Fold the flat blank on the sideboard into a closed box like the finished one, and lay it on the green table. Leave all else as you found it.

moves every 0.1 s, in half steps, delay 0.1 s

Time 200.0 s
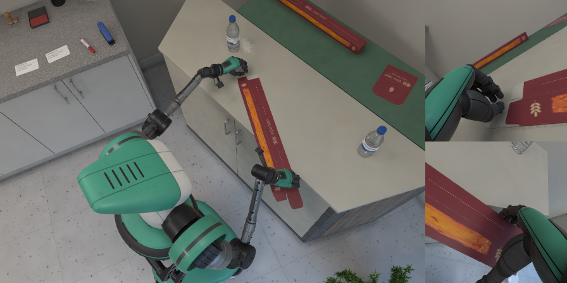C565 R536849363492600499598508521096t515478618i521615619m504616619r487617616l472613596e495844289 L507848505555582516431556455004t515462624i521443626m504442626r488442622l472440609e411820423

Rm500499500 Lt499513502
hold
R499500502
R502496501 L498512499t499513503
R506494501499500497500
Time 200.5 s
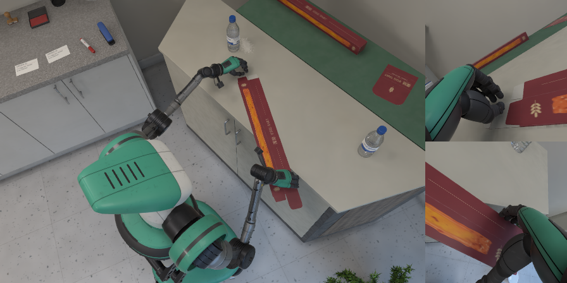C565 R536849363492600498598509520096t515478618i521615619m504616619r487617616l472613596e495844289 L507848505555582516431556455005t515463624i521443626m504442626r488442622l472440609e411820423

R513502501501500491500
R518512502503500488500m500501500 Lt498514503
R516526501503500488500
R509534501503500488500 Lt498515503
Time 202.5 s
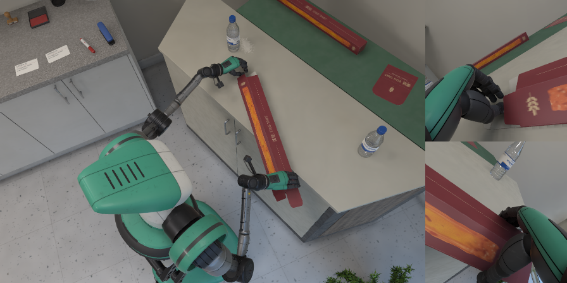C565 R542850364533594507592466520096t515488622i521607622m504594625r487603622l472606600e493844276 L507848505556582516431556455006t515463624i521443626m504442626r488442622l472440609e411820423

R524492508507492469500
R526492507508492472500t500505502i500498501m500495500
R528494508508492472500t500504501i500497501r500499500
R527494510508492472500t500504501i500497501m500496499
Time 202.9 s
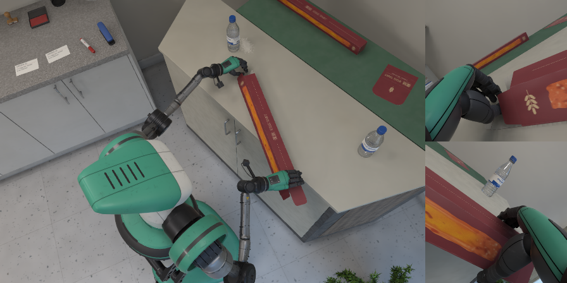C565 R548848366554583515580444523091t515490623i521605624m504587625r488601622l472607600e495842269 L507848505556582516431556455006t515464624i521443626m504442626r488442622l472440609e410820423

R524498508508492472500t500504501r500499500e514486478 Lt498514503
R519498507509494475500t499511503i500492503m500488499r500499500e513488480
R513500506509494475500t499512503i500490503m500489500
R507500504508496476500t500507501i500494501m500494500r500499500
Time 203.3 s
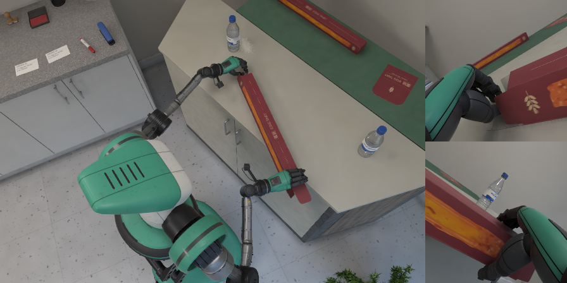C565 R552847367567571522567429523075t514497625i521597626m504579625r488600622l472607600e497840265 L507847505556582516431556455006t516463624i521443626m504442626r488442622l472440609e410820423

R503500502t500498499i500503499m500503500r500500501
Rt501492498i500509498m500507500r500501500 Lt497514502
R502498501501500498500t500492499i500508498m500508500r500502500l500502499
Rt500494499i500505499m500506500r500503499l500503498
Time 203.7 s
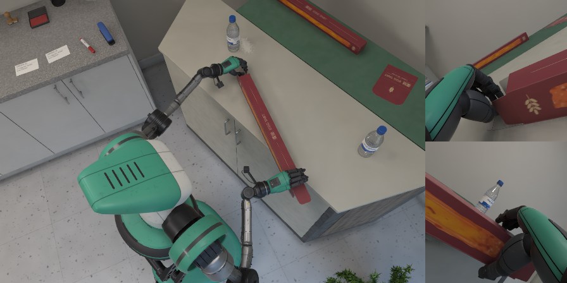C565 R553846367571566525562425521086t515492624i521602625m504584625r488600622l472607600e497839264 L507848505556582516431556455006t516463624i521443626m504442626r488442622l472440609e410820423

Rt500495499i500505499m500512500r500507500l500506496
Rt500495498i500506497m500519500r500509498l500508494
Rt500498500i500502499m500516500r500505499l500505496
Ri500499500r500501500l500501499
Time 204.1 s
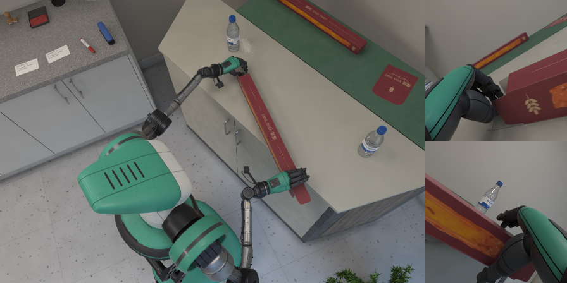C565 R553846367572565525562424521096t515487622i521606624m504603625r488609620l472615594e497839264 L507848505556582516431556455006t516463624i521443626m504442626r488442622l472440609e410820423

Rt500502501i500499500r500497501l500498502
Rl500497503 Lt496513503
Rl500496503
Rl500496503 Lt496513502
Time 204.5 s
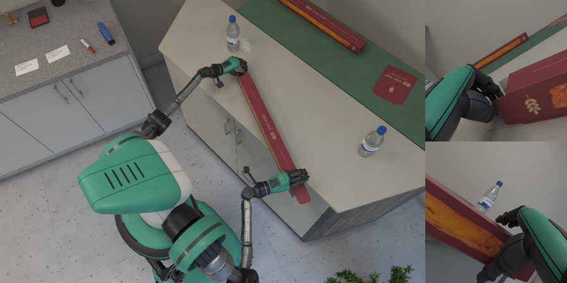C565 R553846367572565525562424521096t515489623i521601626m504605625r488606621l472612597e497839264 L507847505556582516431556455006t515463625i521443626m504442626r488442622l472440609e410820423

Rl500496503 L500516500
Rl500496503
Rl500496503
Rl500496503
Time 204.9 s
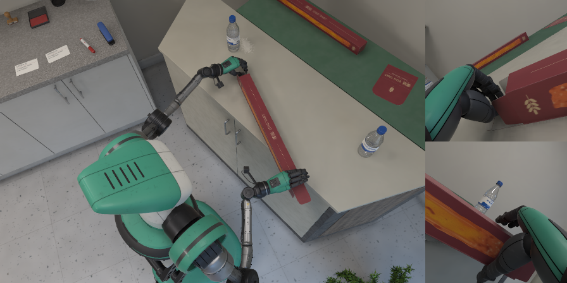C565 R553846367572565525562424521096t515489623i521601626m504605625r488606621l472607601e497839264 L507848505556582516431556455006t515463624i521443626m504442626r488442622l472440609e410820423

R501502503
hold
hold
R502500504
hold
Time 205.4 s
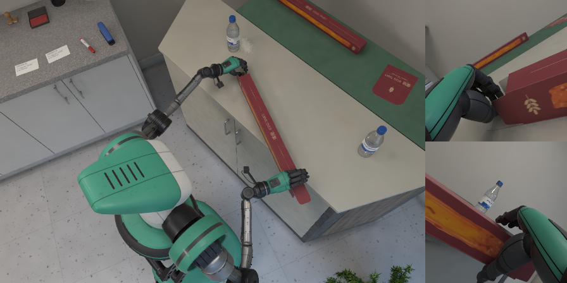C565 R553846367572565525562424521096t515489623i521601626m504605625r488606621l472604602e497839264 L507848505556582516431556455006t515463624i521443626m504442626r488442622l472440609e410820423

hold
R499494494499500506500 L499506506
R496484488498500515500 L495494511
R495470478496500526500 L493468519
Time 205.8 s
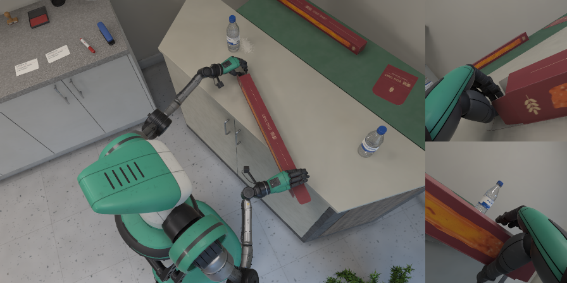C565 R553846366570568524564426522096t515489623i521601626m504605625r488606621l472604602e497839263 L507847505555582516431556455008t515465625i521443626m504442626r488442622l472440609e411819424

R491458469494500532500 L493440519499502502500t497512501i500497500m500498500r500497500l500498500
R490452459495500539500 L498414499494504501500t500507499i500491499m500492499r500492500l500493500
R496452453497498543500 L505410470488508504500t502504499i500486500m500487500r500491499l500489500
R513456452504494547500 L515434430478516510500t503506499i500484500m500487500r500489500l501487500
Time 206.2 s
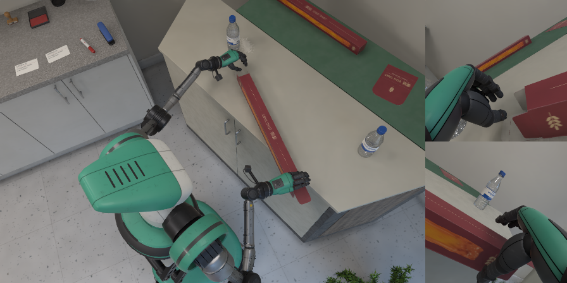C565 R551838359551583522580445524096t515489623i521601626m504605625r488606621l472604602e499836259 L506835507554583513429554454026t513478626i521437625m504437625r487437622l472435610e408815427

R532460449513492551500e522470464 L523458402470522514500t502510499i500483500m500485500r500487500l500486500
R552468447522490551500 L530480380463526517500t501514499i500483499m500484500r500482501l500481499
R560472445528488553500 L535488371463526517500t500515500i500484500m500482500r500485501l500483498e506496501
R556474443534488552500 L541496365466524517500i500490500r500485500l500489498
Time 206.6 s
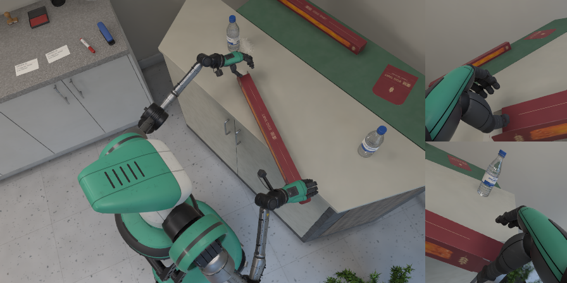C565 R555832350523592531592469526096t515489623i521601626m504605625r488606621l472604602e502832253 L510827489547588491419539456054t515488625i521418625m504420625r487422622l472417610e408815428

R542474439539490548500 L543502367469520516500
R512484435544490539500 L547508367473518516500r500495499
R486492432550492533500 L550508366476516516500
R467504432556494528500 L549506372480514513500
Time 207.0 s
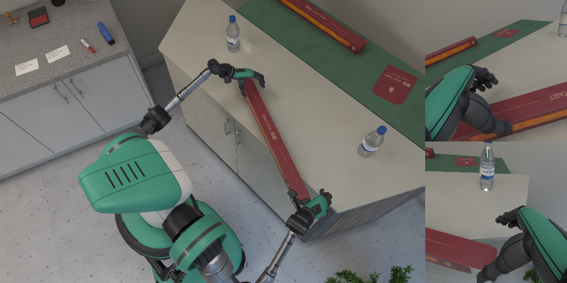C565 R562827337486580558595495530096t515489623i521601626m504605625r488606621l472604602e492833246 L519828457531588464409517463076t515499625i521408625m504408625r487407622l472406608e413817425

R463512439558498524500 L544508384481512512500
R471528456555498522500 L534508411485510509500
R483538475551498520500 L524504439489508507500
R495536490542498516500 L512502472
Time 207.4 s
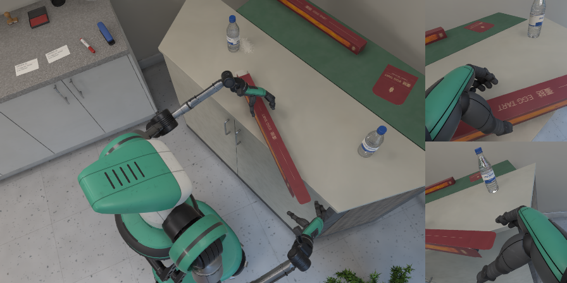C565 R555829327473548583595499531096t515489623i521601626m504605625r488606621l472604602e471840250 L526829435521585452405506468076t515499625i521408625m504408625r487407622l472406608e419818421

R498526496528498512500
R499514502513498506500 L500500500
hold
hold
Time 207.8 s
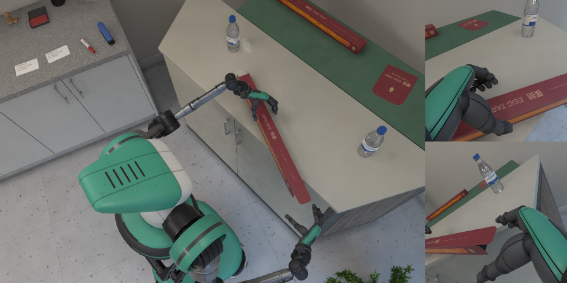C565 R555833327470531590595500532096t515489623i521601626m504605625r488606621l472604602e468842254 L527829432520585450405504469076t515499625i521408625m504408625r487407622l472406608e420818421

hold
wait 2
R498498499
hold
R499498497
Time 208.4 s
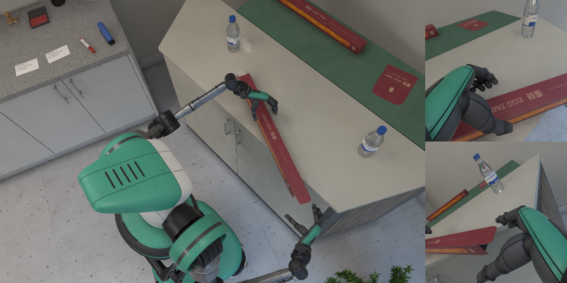C565 R554833327470531590595500532096t515489623i521601626m504605625r488606621l472604602e468842254 L527829432520585450405505469076t515499625i521408625m504408625r487407622l472406608e420818421

hold
hold
hold
Ri499504499m500494500r500498500
Ri498505498m500468494r500480500l500492504
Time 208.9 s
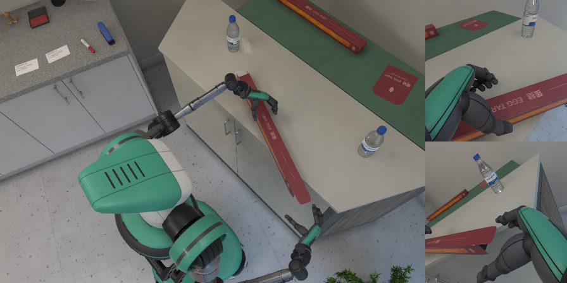C565 R555833327470531590595500532096t515489623i520602626m504604625r488605621l472604602e468842254 L527829432520585450405505469076t515499625i521408625m504408625r487407622l472406608e420818421

Rt500499500i496504498m501446473r501449487l503464506
Ri496502499m502451455r502440457l507440486
Rm502474462r502461448l506447458
Rr502487465l506476457
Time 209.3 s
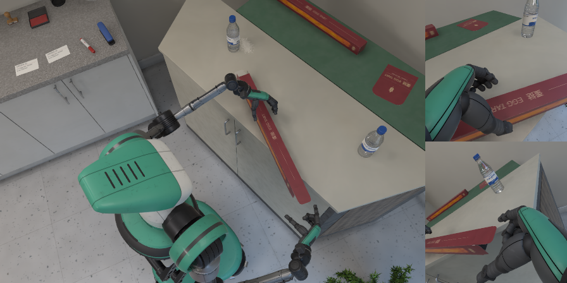C565 R555833327470531590595500532072t515488623i516606624m506545583r489541581l479542588e468842254 L527829432520585450405505469076t515499625i521408625m504408625r487407622l472406608e420818421

Rm500498493r501499488l500497473
Rm500500495r500500498
Rt500507501i499497501r500500496l500501495 L500502500i500502500m500503500r500503500l500503501
Rt500512502i499492502l500500498 L499510502t500498500i500505500m500505500r500505500l500505501
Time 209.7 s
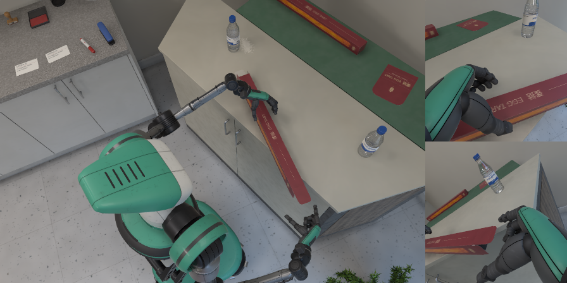C565 R555833327470531590595500532071t515488623i516606624m506544575r490540569l479539561e468842254 L527829432520585450405505469076t515499625i521408625m504408625r487407622l472407608e420818421

Rt500515501i499489502 L500522504m500505500r500505500
Rt500512500i500488500 L497538508500498500500t500498500i500504500
Ri500490500 L498548511t500498500r500502500
Rt500503500i500497500 L498544511t500498500i500501500
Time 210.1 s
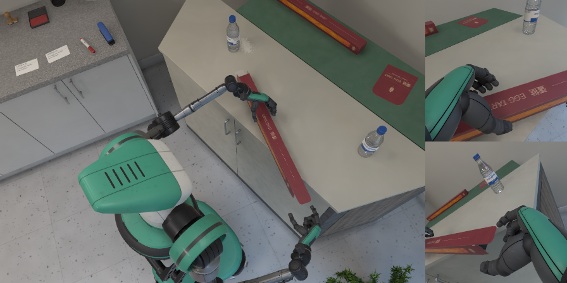C565 R555833327470531590595500532046t515506624i515590625m506544574r490540566l479539560e468842254 L527836434520585451405504469068t515496625i521414625m504413625r487413622l473415610e419820420

Rt500502500 L499530506500498500500t500498500
Rt500506500i500496500m500500499l500500499 L500516504t500497500l499495499
Rt500501500i500500499m501500500l501500500 Lt500501500
Rt500499500i500497500 Lt500496500i500503500m500502500
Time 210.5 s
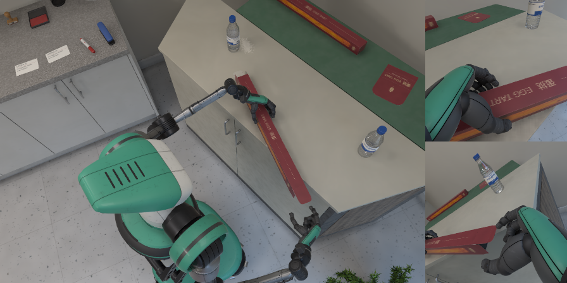C565 R555833327470531590595500532041t515510624i515587626m506544574r490540566l478539559e468842254 L527841435521584451405504468065t515494625i521414625m504413625r487413622l473413610e418821419

Ri500499500 Lt501491500i500506500m500504500r500506500
Lt500498500i500504500m500505500r500505500l500503500
Lt500495499i500507500m500509500r500509500l500508500
Rm499500500 Lt500502499i500511500m500512500r500512500l500501500
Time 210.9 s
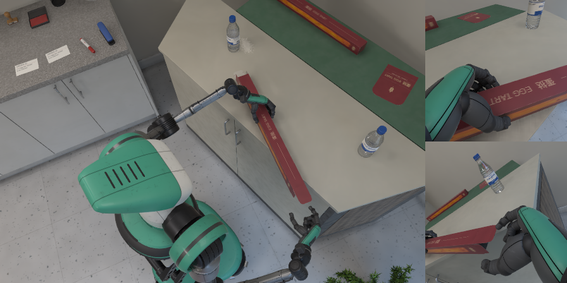C565 R555833327470531590595500532042t515508625i515586626m507544574r490540566l479539560e468842254 L527840435521585451405504468055t515490625i521420625m504419625r487419622l473416611e419821419

Lt500503500i500512500m500512500r500512500l500494498
Lt500496500i500501500m500499500r500504500l500496499
Lt500485499i500499499m500497499l500499500
Lt501477498i500501499m500499499r500497500
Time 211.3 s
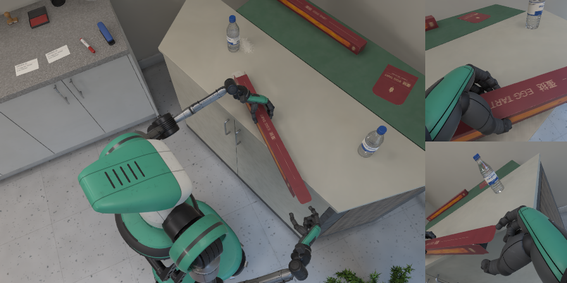C565 R554833327470531590595500532042t515508625i515586626m506544574r490540566l479539560e468842254 L527840435521585451405504468052t515491624i521424626m504424625r487427622l473413609e419821419

L498500499t501479498i500506499m500503499r500502499
L498506499t500481498i500510499m500506499
L500512500i500511499m500507499r500503499l500499500
L500516500
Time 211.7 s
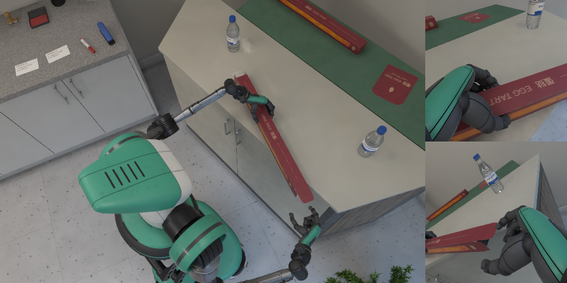C565 R554833327470531590595500532042t515508625i515586626m506544574r490540566l479539560e468842254 L527841435521584451405505468050t516488624i521423626m504424625r487425621l472412610e418821419

L500518500
L500518500
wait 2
L500518500501500503500t498481498m500505499l500499500
hold
R502500504
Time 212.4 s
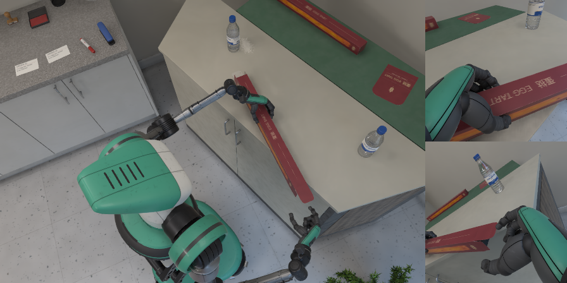C565 R554833327470531590595500532042t515508625i515586626m506544574r490540566l479539560e467842254 L527841435521585451405506468049t517488624i522423626m504424625r487425621l472411609e419821419

Lt497481497r501502500
hold
hold
R509510520513494506500
R516518536527488510500
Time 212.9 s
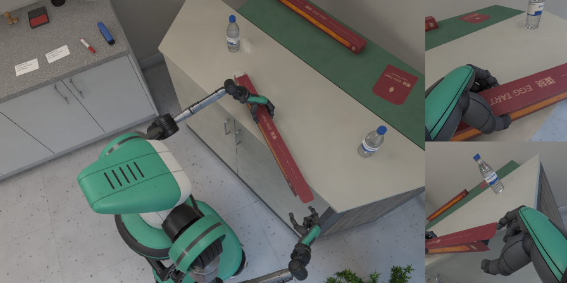C565 R554833327470531590595500532042t515508625i515586626m506544574r490540566l479539560e468842254 L527841435521585451405505468049t517488624i522423626m504424625r488425621l473412609e419821419

R512526538532490513500
R502528527530496512500e493512534 Lt496481498i499510498
R496532514522500509500e489504510 L498516499
R498534503515502507500e494498491
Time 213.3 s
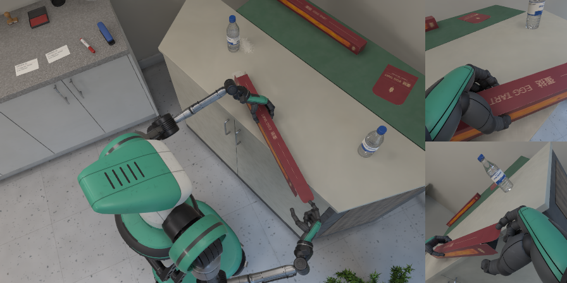C565 R556836333462510592592500538042t515508625i515586626m506544574r490540566l479539560e470845261 L527841435521585451405505468049t517488624i522423626m504424625r488425621l473412609e419821419

R500532500e500496486
R502528501e502496489
R499524506e500498496
R497520512
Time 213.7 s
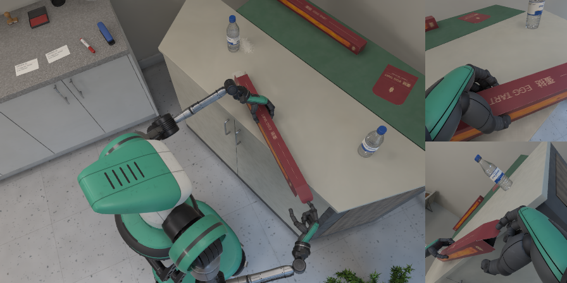C565 R555843334462503593593500538042t515508625i515586626m506544574r490540566l479539560e469845259 L527841435521585451405505468049t517488624i521423625m504424625r488425622l473412609e419821419

R494512517 Lt495482498
R496508518t500496500i500504500
R502514513502500501500
R513520510
